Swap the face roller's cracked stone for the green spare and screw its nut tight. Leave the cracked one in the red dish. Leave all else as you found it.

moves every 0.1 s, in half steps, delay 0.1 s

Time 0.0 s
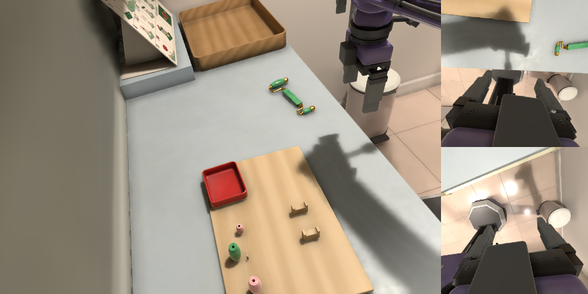C544 R577617484500600500491500600094e647597515 L555608383500600500491500600094e596556310

hold
B503500494
B511500480
B522499461
R497502503 L495502503 B530499446
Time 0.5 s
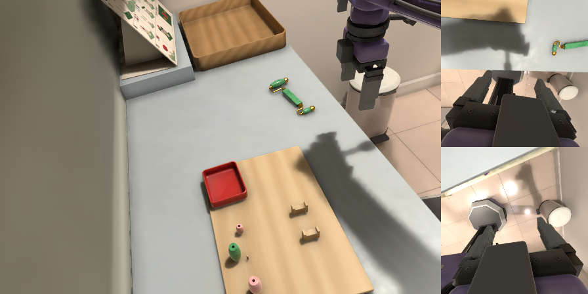C544 R579616488499600500496500600094e650597515 L552607388499600500496500600094e588556313

B534498440
B532498442
B527499450
B518499468
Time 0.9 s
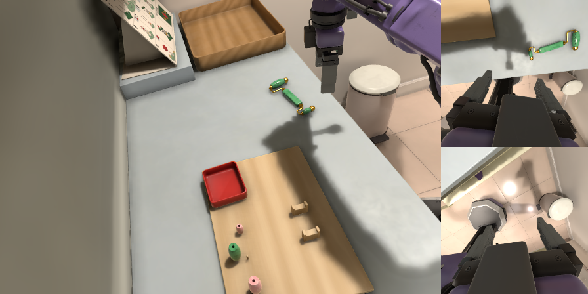C544 R584617500500600500513500599094e659597515 L540608407500600500513500599094e564556326

R503498497
R500498497 L502498494
R501498496 L504498495
hold
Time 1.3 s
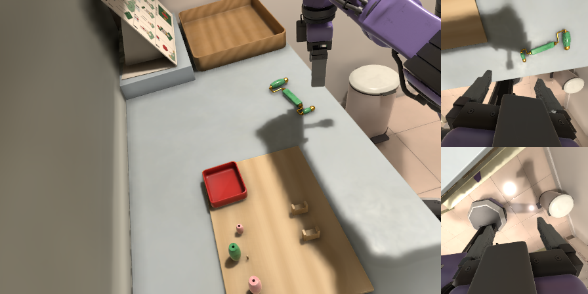C544 R585616502500600500515500599094e660597515 L539608409500600500515500599094e561556328

hold
hold
hold
hold
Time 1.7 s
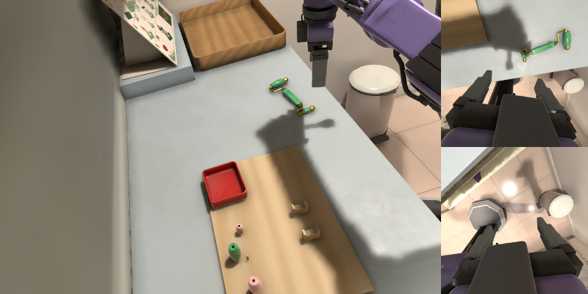C544 R584617502500600500515500599094e660597515 L539608409500600500515500599094e561556328

R487502484500486500460 L494496492500500500460
R472508468500470500460 L487492484500498500460
R452512449500450500460 L476486472500496500460
R439516433500436500489 L470482461500496500471
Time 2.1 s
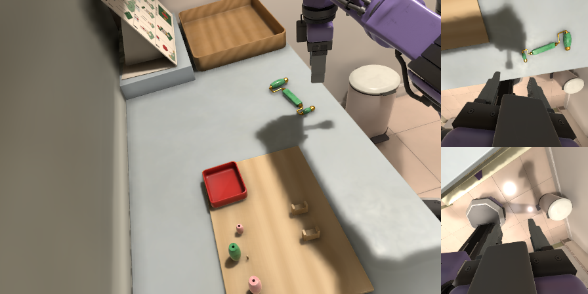C544 R581618498500600500501500600048e655598517 L538607407500600500514500599051e561556327

R428518421500426500500 L462478452500496500500
R422518413500420500500 L456474447500494500500
R419520410500416500500e377512509 L453472442500494500500e502496476
R419520410500414500500 L453472442500494500500e509494468
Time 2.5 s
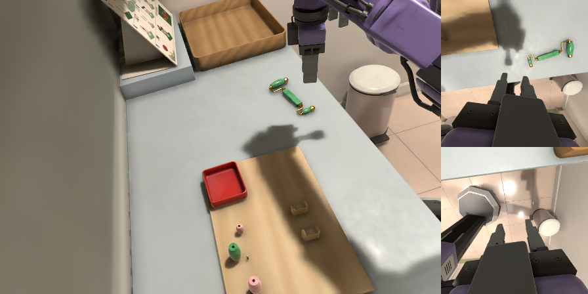C544 R569621484500600500458500591047e636601520 L531603399500600500511500599031e562555321

R419518410499414502500 L459474447500494500500
R419518410499416502500e382500482 L463478453
R419520410499416502500e384498473 L472484465
R419520410499416502500e385502466 L479488475500498500500
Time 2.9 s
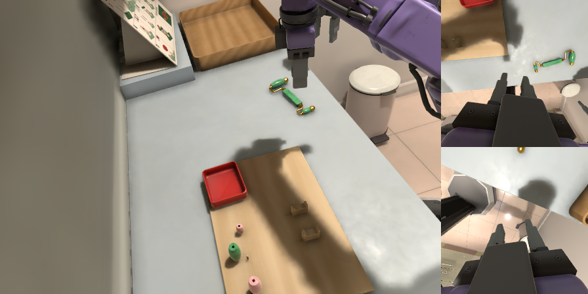C544 R555624470501600500420501561047e616601517 L524599391500600500509500600031e563555317

R419520410499414502500e389506458 L489494485
R419520410499414502500e394506452 L495496493
R419522410499414502500
R417520412499416502500e401508437
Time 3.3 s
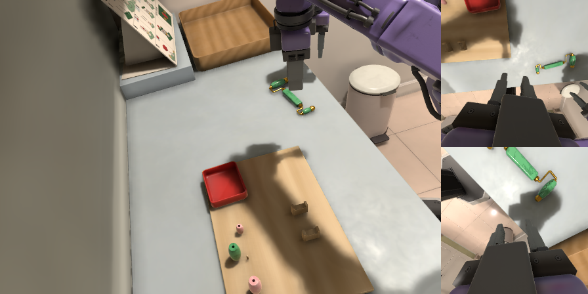C544 R542627455501600500401501516047e597602510 L523598389500600501508499600031e563555316

R422520416499420502500e410514437
R428518424499426502500e424508438 Le500496500
R441516437500438503500e439512446
R455512451500452503500
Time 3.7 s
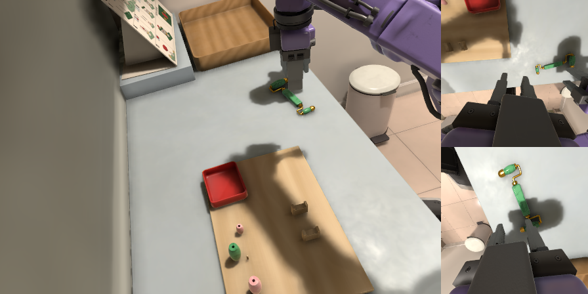C544 R530630441501600500404501472047e583603499 L523598389500600500508500600031e563554316

R470506470499470502500
hold
hold
hold
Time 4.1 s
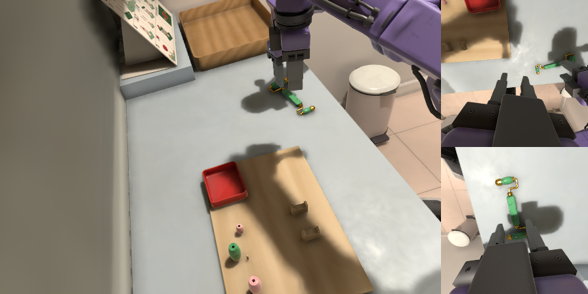C544 R526631438501600500408500460047e580605495 L523598389500600500508500600031e564554316

hold
R500518500
R501538498500500503500
R501556498
R501562498
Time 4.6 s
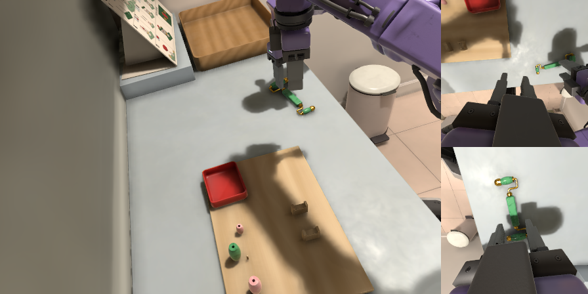C544 R526635437500600500408500460047e580608496 L523598389500600500508500600031e564554316

R501558498
R501548498e503538497
R500530500
hold
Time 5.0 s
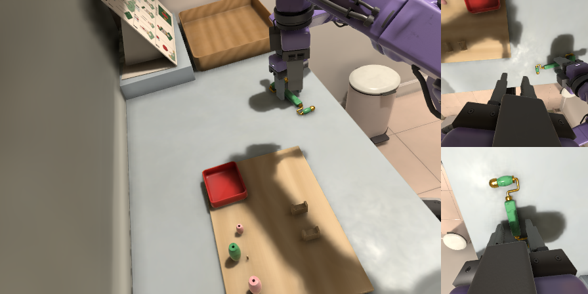C544 R526644437499600500408499460047e581614496 L523598389500600500508500600031e564554317

R500504500
hold
hold
hold
R500500500500500500460
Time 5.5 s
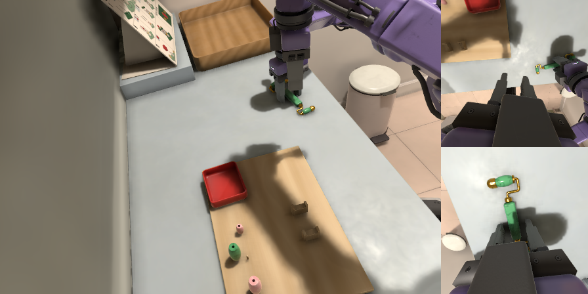C544 R526645437499600500408499460047e581615496 L523598389500600500508500600031e564554317

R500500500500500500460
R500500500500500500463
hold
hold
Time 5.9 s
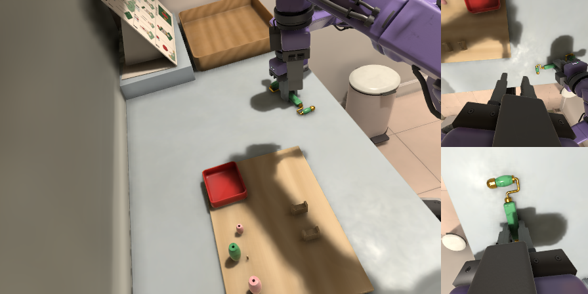C544 R526645437499600500408499460019e581615496 L523598389500600500508500600031e564554317

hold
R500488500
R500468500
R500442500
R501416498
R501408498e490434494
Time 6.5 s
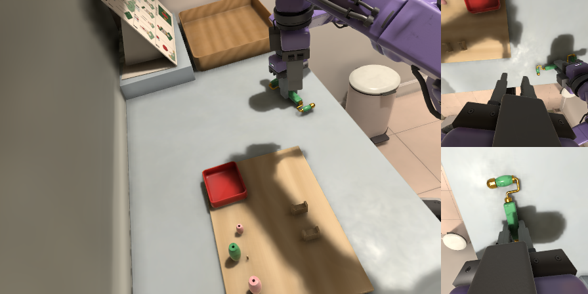C544 R526640437499600500408499460020e581609496 L523598389500600500508500600031e564554317

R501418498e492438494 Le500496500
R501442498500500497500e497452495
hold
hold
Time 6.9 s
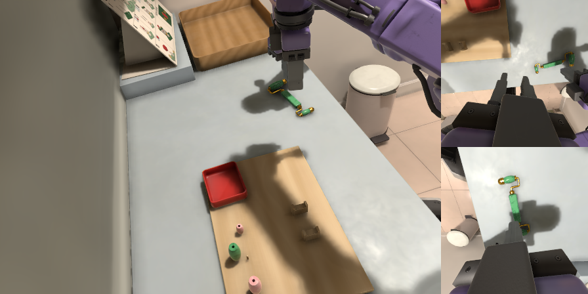C544 R526627437500600500408500460000e580600495 L523598389500600500508500600031e564554317

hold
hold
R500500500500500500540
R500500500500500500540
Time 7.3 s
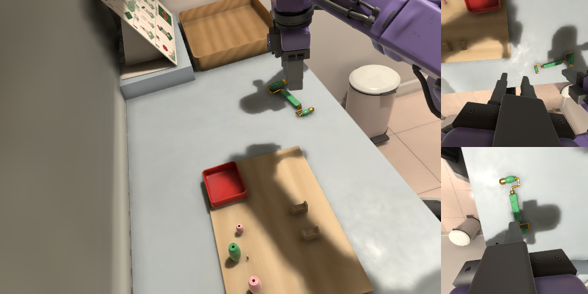C544 R526626437500600500408500460000e580600495 L523598389500600500508500600031e564554317

R500500500500500500533
hold
R500504500
R498518499
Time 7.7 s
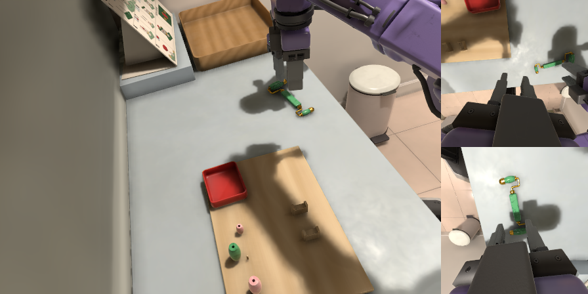C544 R526626437500600500408500460046e580600495 L523598389500600500508500600031e564554317

R497536495500498500500
R494554492
R494566492502496501500
R495568493502498501500e498554496
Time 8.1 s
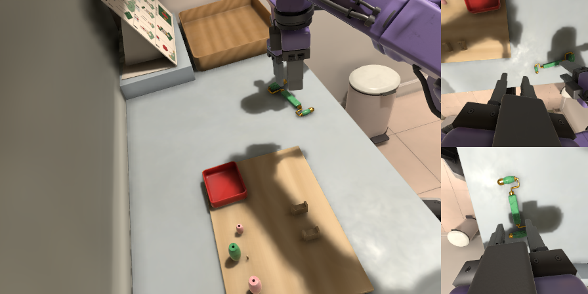C544 R526632436500600500409500459046e579605495 L523598389500600500508500600031e564554317

R498564496
R498552499
R500542500
R500526500
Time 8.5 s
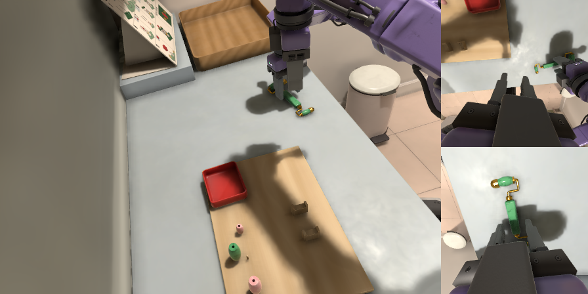C544 R525642436500600500409500458046e580612495 L523598389500600500508500600031e564554317

hold
hold
hold
R500500500500500500460
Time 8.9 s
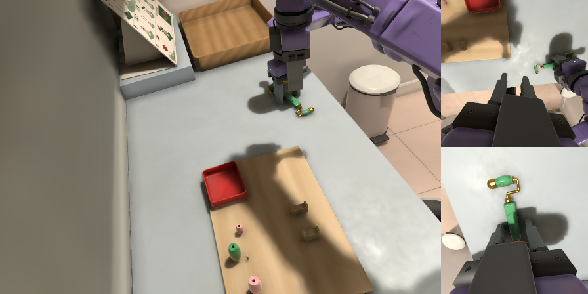C544 R525645436500600500409500458046e580613495 L523598389500600500508500600031e564554317

R500500500500500500460
R500500500500500500472
hold
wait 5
R500494500
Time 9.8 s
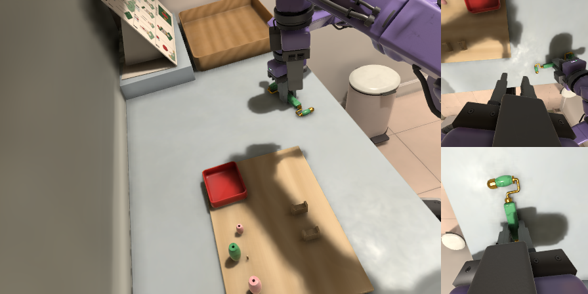C544 R525645436500600500409500458019e580613495 L523598389500600500508500600031e564554317

R500484500
R500468500
R500454500
R500438500
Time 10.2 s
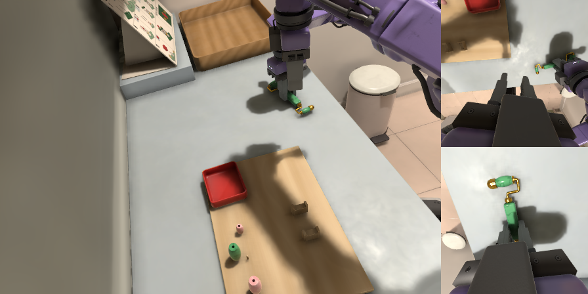C544 R525641436500600500409500458019e580610495 L523598389500600500508500600031e564554317

R500426500e493456496
R500424500e494452492
R500432500
R500452500
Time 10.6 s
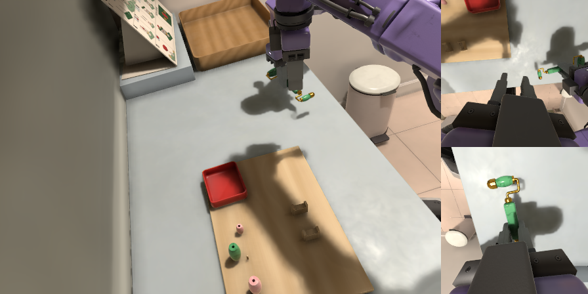C544 R525630436500600500409500458019e579603494 L523598389500600500508500600031e564555317

R500472500
hold
hold
hold
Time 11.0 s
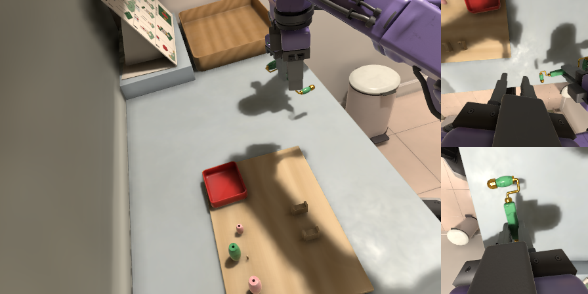C544 R525626436500600500409500458019e579600494 L523598389500600500508500600031e564555317

R499500492495508493500
R499498483489516485500
R496498471482528475500
R494496461476536467500
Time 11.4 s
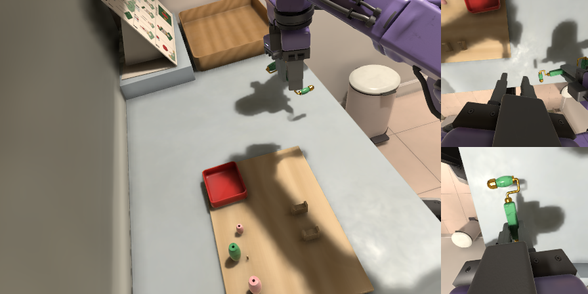C544 R525626434507600495406505465019e577599492 L523598389500600500508500600031e564555317

R492496454473542461500
R492494451470544459500
R490494450471546457500e480504470
R489492448469546456500e481512473
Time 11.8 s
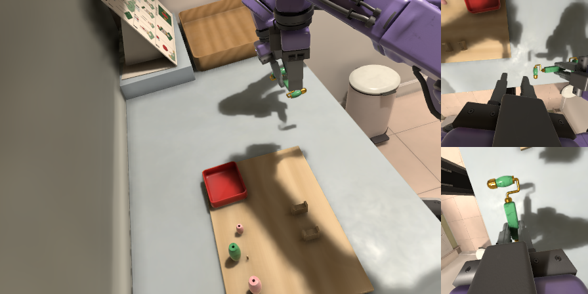C544 R523625426526593475404523487019e574597487 L523598389500600500508500600031e564555317

R487492447469546456500e485518477
R487490447468546457500e487520484
R487492447470548459500e492526491
R486490449471548457500e492526494
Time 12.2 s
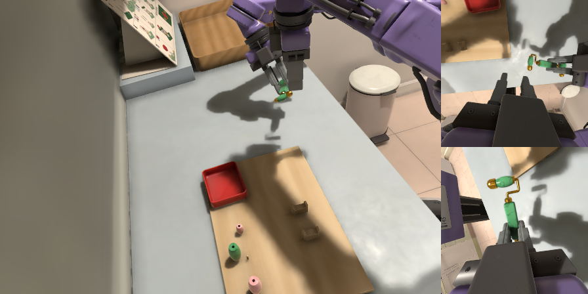C544 R521624417538579451411546506019e572600484 L523598389500600500508500600031e564555317

R483490449469548456500e495532496
R480488449469546456500e499536502
R480490449468546457500
R479488451468546457500
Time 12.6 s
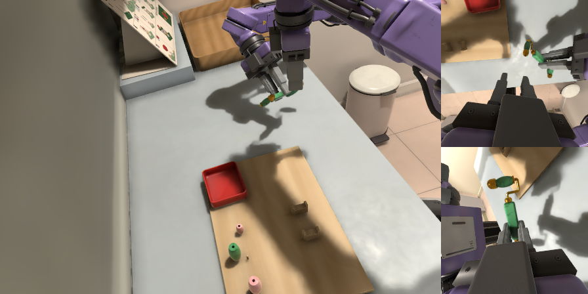C544 R518623408539558429429569517019e571606483 L523598389500600500508500600031e564555317

R478488452468548457500
R478488452469548456500
R476488454469548456500
R476488454469546456500
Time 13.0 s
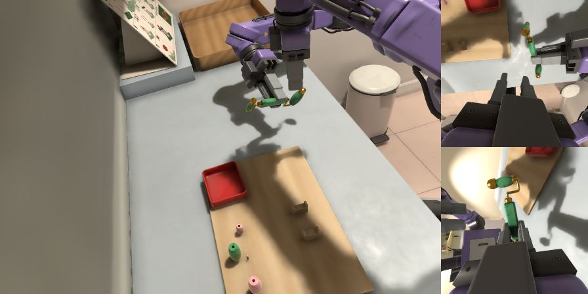C544 R514621400529535411455587520019e573612486 L523598389500600500508500600031e564555317

R475488455468546457500
R474488457468546457500e522544521 L500502500
R472490458470546459500e523544519 L501512498
R474490462473544461500e521538518 L501522498
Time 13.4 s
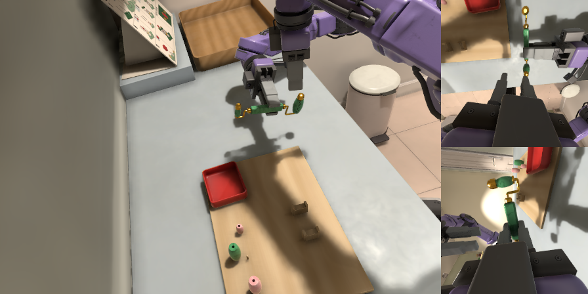C544 R510619393510513401482598512019e576619489 L523599389500600500508500600031e564555317

R479492469477536468500e518532513 L501530498500502500500
R485496477484528476500e515524510 L501530498
R492496485489516485500e509514505 L500522500
hold
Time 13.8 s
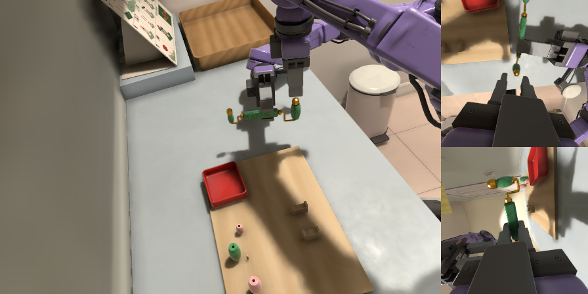C544 R507618389494502400499600502019e579623491 L523603389500600500509500600031e563557315

hold
hold
hold
L500516500
L500532500497500500500
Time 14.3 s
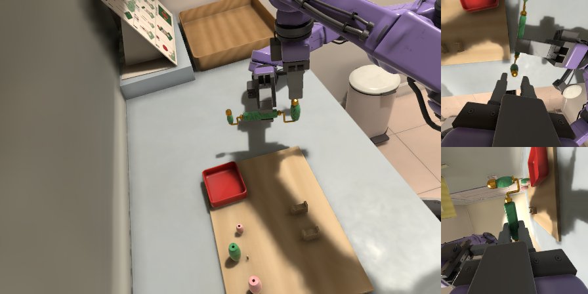C544 R507618388493501400500600501019e579623491 L523604389500600501509499600031e562557315

L500544500
L500544500
L500530500
hold
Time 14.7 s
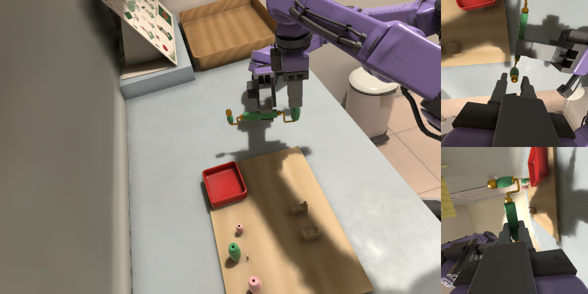C544 R507618388493501400500600501019e579623491 L523611389500600499509501600031e561559315

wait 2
L502500501
hold
L502500501500500500469
hold
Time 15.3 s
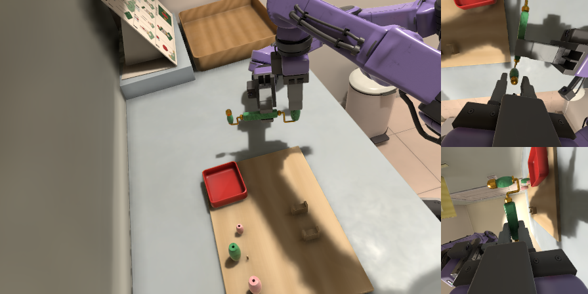C544 R507618388493501400500600501019e579623491 L523612389500600499509501600019e560560315

L500502500
hold
L500502500500474500500
L500500500502430501500
L500500500500388503500
